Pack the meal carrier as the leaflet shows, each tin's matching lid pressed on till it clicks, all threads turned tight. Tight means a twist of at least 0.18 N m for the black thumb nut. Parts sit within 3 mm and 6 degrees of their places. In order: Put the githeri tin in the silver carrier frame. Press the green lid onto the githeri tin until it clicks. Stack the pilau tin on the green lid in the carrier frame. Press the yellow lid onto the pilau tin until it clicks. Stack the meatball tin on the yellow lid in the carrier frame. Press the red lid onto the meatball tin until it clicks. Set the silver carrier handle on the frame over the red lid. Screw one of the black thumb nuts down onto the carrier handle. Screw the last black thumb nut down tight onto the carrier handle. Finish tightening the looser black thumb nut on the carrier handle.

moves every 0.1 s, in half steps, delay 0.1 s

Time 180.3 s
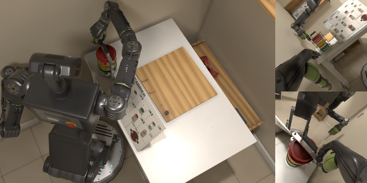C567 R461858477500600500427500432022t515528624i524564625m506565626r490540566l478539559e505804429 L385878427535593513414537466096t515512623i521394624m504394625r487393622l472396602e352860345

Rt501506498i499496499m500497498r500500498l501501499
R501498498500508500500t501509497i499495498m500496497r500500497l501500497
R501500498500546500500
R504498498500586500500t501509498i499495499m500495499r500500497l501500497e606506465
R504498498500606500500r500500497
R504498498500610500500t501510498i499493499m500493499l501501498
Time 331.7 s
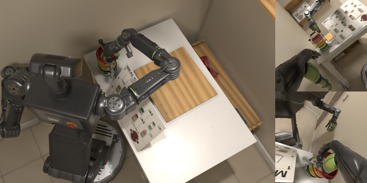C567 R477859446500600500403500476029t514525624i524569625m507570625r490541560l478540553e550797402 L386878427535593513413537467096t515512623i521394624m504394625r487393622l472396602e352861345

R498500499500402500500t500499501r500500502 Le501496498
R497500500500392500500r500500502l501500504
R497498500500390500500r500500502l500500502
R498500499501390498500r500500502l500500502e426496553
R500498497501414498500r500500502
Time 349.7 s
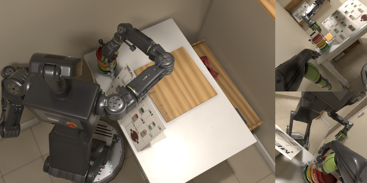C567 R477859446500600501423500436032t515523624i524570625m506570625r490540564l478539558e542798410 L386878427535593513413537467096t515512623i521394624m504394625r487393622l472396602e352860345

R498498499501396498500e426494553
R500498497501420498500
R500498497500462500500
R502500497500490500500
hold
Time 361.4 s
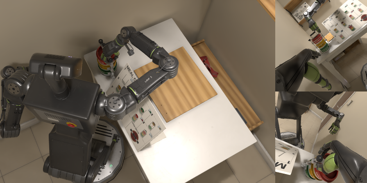C567 R477859447500600500405500467032t514523624i523570626m506570625r491541562l478540555e548798404 L385878427535593513413537466096t515512623i521394624m504394625r487393622l472396602e352860345

hold
R501498498500480500500r500500502
R501498498501440498500r500500502e462502539
R498500499501410498500
R497500500500400500500e429498562
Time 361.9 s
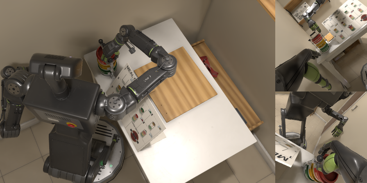C567 R477859447500600500414500449032t515523624i523570626m506570625r490541565l479539559e544798408 L386878427535593513413537467096t515512623i521394624m504394625r487393622l472396602e352860345

R497500500500398500500 Le499504502
R498498499500400500500e431492549
R501498496500422500500
R501494498501460498500
hold
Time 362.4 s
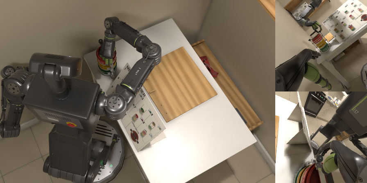C567 R477859447499600500483500402032t515523624i523570626m506570625r490541566l479539559e528797421 L385878428535593513414537466096t515512623i521394624m504394625r487393622l472396602e352861345

hold
hold
hold
Rt500505500i500493500m500494500
Rt500511500i500487500m500488500
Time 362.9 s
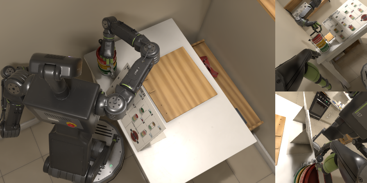C567 R477859447500600500487500401031t515523624i523570626m506570625r490541566l479539559e527797421 L385878428535593513414537466096t515512623i521394624m504394625r487393622l472396602e352860345

R501498496t500511500
Rt500509500i500496499m500501499
Rt501512496i499494497m500495497r500500499l500500499
Rt503526490i498488495m499488494r500500497l500500497
Rt503525489i498486495m499486494l501500497
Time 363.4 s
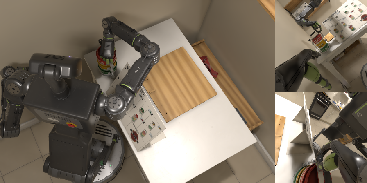C567 R477859447500600500487500401019t515530625i524562626m506564625r490541565l479539559e527797421 L385878427535593513414537466096t515512623i521394624m504394625r487393622l472396602e352860345

Rt503525490i498485495m499485494r500500497
Rr500500497l501501497
R502496497
Rt503526490m501487495r500500497
Rr500501497l500500498
hold
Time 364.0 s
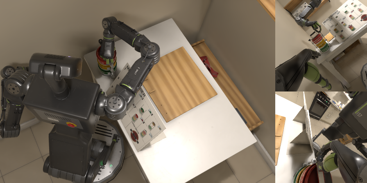C567 R477859447500600500487500401016t515530624i525561625m505563625r490541560l479540554e527797421 L385878427535593513414537466096t515512623i521394624m504394625r487393622l472396602e352860345

Rt503528489i496486495m499486494r500501497l500500498
Rt503531487i496484494m499484493l500501498
R502496497500504500500r500501498
R501496498500528500500t503526490i498486495m500487494
R500498497500556500500t504528489i497485495m499486494r499501499l500501499
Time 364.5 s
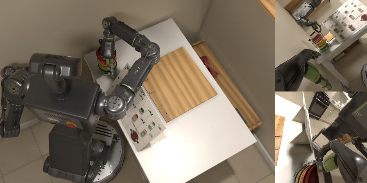C567 R477859447501600500484500401017t515530624i524561625m507563625r490542556l478541551e527797421 L385878428535593513414537466096t515512623i521394624m504394625r487393622l472396602e352860345

R501498496502568501500t504526490i497486495m499486494e545500471
R501496496502566501500i497487495
R501496498500540500500t505526490r500501500
R500496500499514502500t506529488i497485494m499485493
R498496499t507528489i497486495
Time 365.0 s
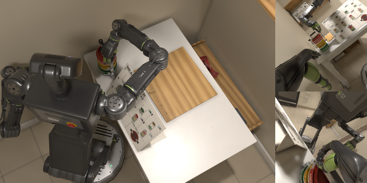C567 R477859447500600500440500420017t513530624i524561625m507563626r490543556l478542551e536798415 L386878427535593513413537466096t515512623i521394624m504394625r487393622l472396602e352860345

Rt507529488
R501496498501506498500t507534485i497482493m499482492
R501496498501534498500t507536483i497481492m499481491
R500496497500558500500e539498466
R500496497502544501500t507535484m500482491 Le500500500
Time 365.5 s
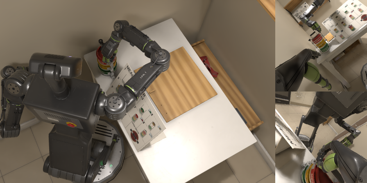C567 R477859447501600500427500431016t513531624i524561626m505563625r490543556l478542551e539798413 L385878428535593513414537466096t515512623i521394624m504394625r487393622l472396602e352860345

Re514496488
R500496500500504500500
Rt511533485i497484493
R500496500500504500500t511532486i497484494
R500496500502518501500
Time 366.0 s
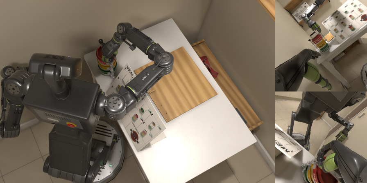C567 R477859446500600500419500442016t511531624i524560625m507564626r490543556l478542550e543798410 L385878427535593513413537467096t515512623i521394624m504394625r487393622l472396602e352860345

R500496500502530501500t512531487i497485494m499482492
R501496498500524500500
Rt514531487
Rt515530487m498481491
hold
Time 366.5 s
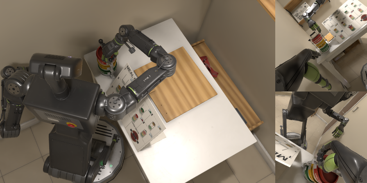C567 R477859446500600500411500454016t510531624i525559625m508565626r490543556l478542550e545798407 L385878427535593513413537467096t515512623i521394624m504394625r487393622l472396602e352860345

Rt512523492i497490496m498486494
Rt503508498i499497499m499495498
Rt493498500i500502500m500501500
Rt493496500i501504500m501503500
R499498502t495495500i500505500m501504500
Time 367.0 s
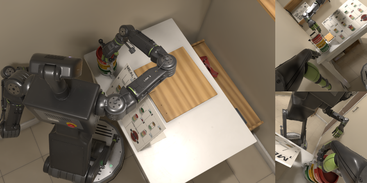C567 R477859446500600500411500455019t514530624i525560625m507566626r490543556l478542550e546798406 L386878427535593513413537467096t515512623i521394624m504394625r487393622l472396602e352860345

Rt499492500i500511500m500507499r500498504l500499504
Rt503495500i500511500m499504499r500499503l500499503
Rt504498500i499507500m499501499r500498507l501498506
Ri499501500m499498500r500499504l500499502
Rt502501500i499498500r500500504l500500502
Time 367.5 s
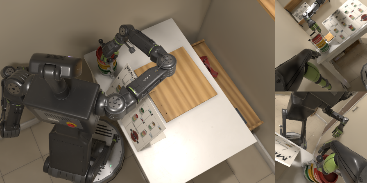C567 R477859447500600500411500455034t513523624i525572625m507572625r490541561l478540555e545798407 L385878427535593513414537466096t515512623i521394624m504394625r487393622l472396602e352860345

Rr500500502l500500502
Rr500500502
R501498498500494500500r500500502
R500498500500464500500r500500502l501500502e474498526
R500498500501432498500r500499501
R497498500501416498500r500499501
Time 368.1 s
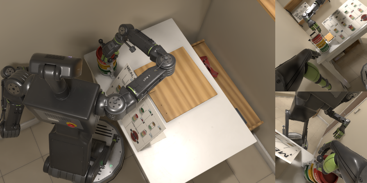C567 R477859447500600500416500445031t515524624i524570625m507570626r490541565l478540558e543798409 L386878427535593513413537467096t515512623i521394624m504394625r487393622l472396602e352860345

R497500500500412500500l500499501e439496548
R498498499500412500500
R500498497500418500500
R500498497500448500500
hold
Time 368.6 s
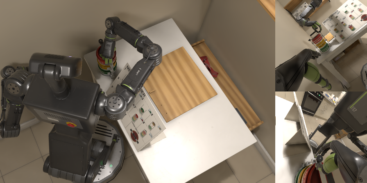C567 R477859447500600500479500402031t515524624i524570625m506570626r490540566l478539560e528798420 L385878428535593513414537466096t515512623i521394624m504394625r487393622l472396602e352860345

hold
hold
hold
Rt500505500i500495500m500493499
Rt500511500i500489500m500487499
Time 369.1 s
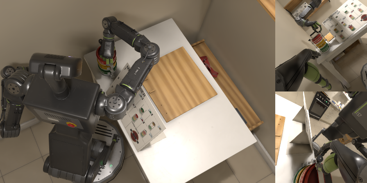C567 R477859447500600500487500401031t515524624i524570625m506570626r490540566l478539560e527798421 L385878427535593513414537466096t515512623i521394624m504394625r487393622l472396602e352860345

Rt500511500i500489500m500489500
R502498497t501501500i499500500m500499500
Rt502514495i498497498m499494496r500500498l501501498
Rt503528488i497491495m499488492r500500497
Rt503526489l501501497
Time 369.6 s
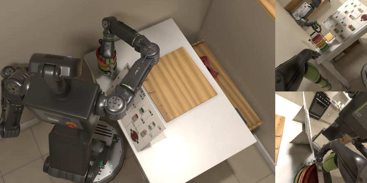C567 R477859447500600500487500401019t515530624i523563625m506564625r490540565l479539559e527798421 L385878427535593513414537466096t515512623i521394624m504394625r487393622l472396602e352860345

Rt502524491i499488496m500486494r500500497l501500497
Ri499488497r500500497
Rr500500497l500500498
Rt502527489i498488496m499485494r500500497l500500498
Rt503531487i498486495m499483493l500500498
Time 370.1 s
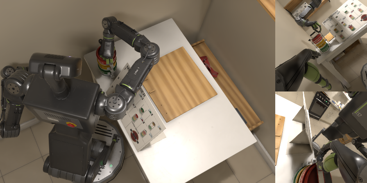C567 R477859447500600500487500401017t515531624i524562625m507564625r490540561l479540555e527798421 L385878427535593513414537466096t515512623i521394624m504394625r487393622l472396602e352860345

Rt504534484i497484494m499482492r500501497l500501498
Rt503531487i497486495m499483493l500501498
Rt504534484i497485494m498482491l500501498
R502498497500504500500r500501498
R501498498500528500500t503528489i498488496m499485494l500501499e517494490
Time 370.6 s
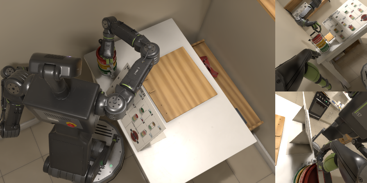C567 R477859447500600500487500401017t515531624i524562625m506563625r490541557l478541552e527798421 L385878427535593513414537466096t515512623i521394624m504394625r487393622l472396602e352860345

R501498498500554500500t502524491i498490497m500487495l500501499
R501496498500568500500t503525490m500486494r499502499
R501498498502566501500t506529488i498488496m499483492
R498498499502542501500t510532486i498487495m499480490
Rt513533485i497487495m499478489
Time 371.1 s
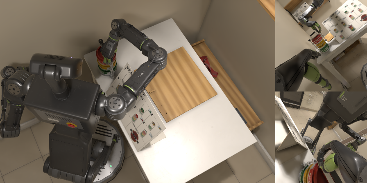C567 R477859447500600500442500419015t507532623i524560624m507565626r490543556l478542551e535799416 L386878427535593513413537467096t515512623i521394624m504394625r487393622l472396602e352861345

Rt515533485
hold
R500496500500504500500
R500496500500518500500t516534484m494478489e511492491
R500496500501532498500
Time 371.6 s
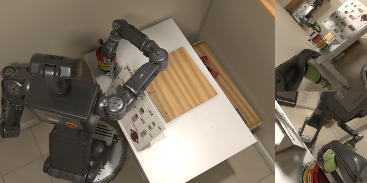C567 R477859447500600499438499422015t508532623i524560624m511565625r490543556l478542551e537799415 L385878427535593513413537467096t515512623i521394624m504394625r487393622l472396602e352861345

R502496501503524500500t518534484m494477488
R502498501502510501500
hold
Rm493475487
Rt510526490i498492497m493479490
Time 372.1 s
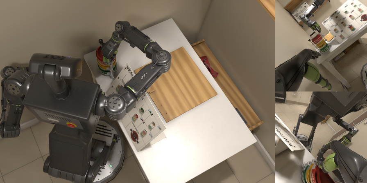C567 R477859446500600500428500431015t513532623i524559624m511566626r490543556l478542551e540798412 L385878427535593513414537466096t515512623i521394624m504394625r487393622l472396602e352860345

Rt504509498i499497499m500493498
Rt491490502i502506502m507503501
R499498504t490483504i501506501m506515505
Rt490481504i501507501m505513502
Rt489478504i500508501m500507501r500498504l500498504
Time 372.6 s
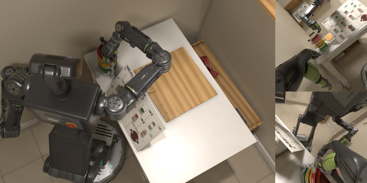C567 R477858446500600500428500431008t522540620i524561624m511566625r490543556l478542551e540798412 L386878427535593513413537467096t515512623i521394624m504394625r487393622l472396602e352860345

Rt489477504i500507501m497503500r500499504l500499503
Rt488478503m496500500r500498507l501498506
Rt488481502m497499500l501500503
Rt488487500i500502500m498499500r500500504l500500503
Rt489491500i500501500r500500502l500500502
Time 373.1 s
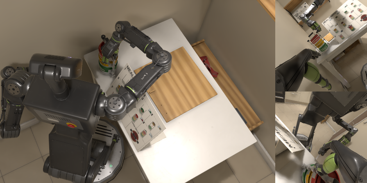C567 R477858446500600500427500431036t518518625i524569625m508570626r490541563l478540557e540798412 L386878427535593513413537467096t515512623i521394624m504394625r487393622l472396602e352860345

Rt489496499r500500502
Rt489499499
Rt490504499r500500502l501500501
R494500501500490500500t491507499
R494500501500460500500t491508499
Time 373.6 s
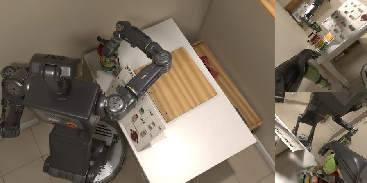C567 R478859447500600500427500432041t514514625i524570625m507570626r490541566l479540559e540798412 L386878427535593513413537467096t515512623i521394624m504394625r487393622l472396602e352860345

R493500503500426500500t492508499l500499501e445498542
R492502504500410500500t492506499
R494502505500412500500t493504499
R495502504500442500500t494500499e461494524
Rt495496499
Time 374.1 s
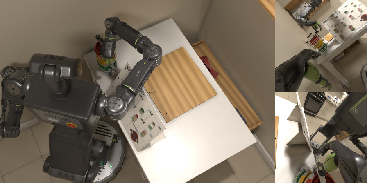C567 R477858446500600501481501402025t512530624i524570625m507570626r490541566l478539560e529798420 L385878427535593513413537467096t515512623i521394624m504394625r487393622l472396602e352860345

R498504503498494499500t496493500
Rt497491501
Rt498489501
Rt499488501
Rt498488501
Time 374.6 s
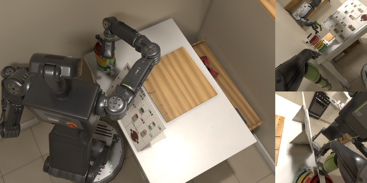C567 R477859447500600500486501401027t513528623i524570625m507570626r490541566l478539560e527797421 L386878427535593513413537467096t515512623i521394624m504394625r487393622l472396602e352860345

hold
R497500500t497490501
hold
hold
hold
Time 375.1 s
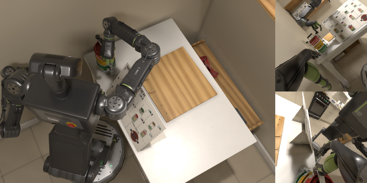C567 R477859447500600500486500401033t515522625i524570625m507570626r490541566l478539560e527797421 L385878427535593513413537467096t515512623i521394624m504394625r487393622l472396602e352860345

Rt496494500
Rt496495500
hold
R500496497t496496500
R501496496
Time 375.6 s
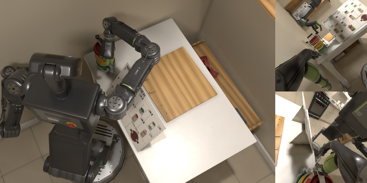C567 R477859447500600500486500401033t515522625i524570625m507570626r490541566l478539560e527797421 L386878427535593513413537467096t515512623i521394624m504394625r487393622l472396602e352860345

R502498494t496497500
R501498491
R503498490t496499500
R504498488t497501500
R504498488t497503500
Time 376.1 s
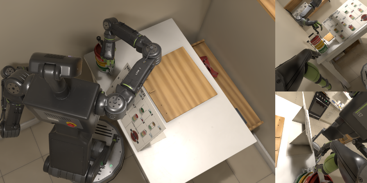C567 R478859445500600500486500401037t514518625i524570625m507570626r490541566l478539560e529797420 L385878428535593513414537466096t515512623i521394624m504394625r487393622l472396602e352860345

R504498488t499505499
R505498489t499506499
R505498489t500505499
R507498490t502502500
R507498490
